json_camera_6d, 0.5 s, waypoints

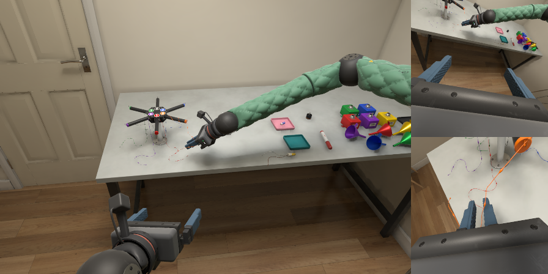R -70 32 1132, -74 41 54, 26 -57 78, 16. L -75 161 543, 25 -16 95, 96 -6 -26, 110. Camera 1582, 1 -80 -60
{"right": {"position": [-0.070, 0.032, 1.132], "rotation": [-0.624, -0.715, -0.315, 0.256, -0.568, 0.783], "gripper": 0.016}, "left": {"position": [-0.075, 0.161, 0.543], "rotation": [-0.103, -0.985, -0.141, 0.962, -0.063, -0.265], "gripper": 0.110}}

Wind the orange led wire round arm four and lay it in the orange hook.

{"right": {"position": [-0.031, 0.109, 1.053], "rotation": [-0.648, -0.695, -0.312, 0.210, -0.557, 0.804], "gripper": 0.016}, "left": {"position": [-0.075, 0.161, 0.543], "rotation": [-0.103, -0.985, -0.140, 0.962, -0.063, -0.265], "gripper": 0.110}}
